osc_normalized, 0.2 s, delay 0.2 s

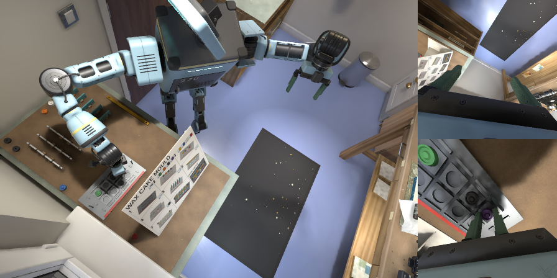R 393 -466 883, 0 0 -100, -99 -14 -1, 24. L 402 325 1279, 29 -17 -94, 51 86 0, 110. Base. Camera 746 -341 1974, -32 28 -90, 32 93 18

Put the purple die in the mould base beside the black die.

[0.000, 0.000, 0.000, 0.000, 0.000, 0.000, 0.28, 0.000, 0.000, 0.000, 0.000, 0.000, 0.000, -1.00, 0.000, 0.000, 0.000]
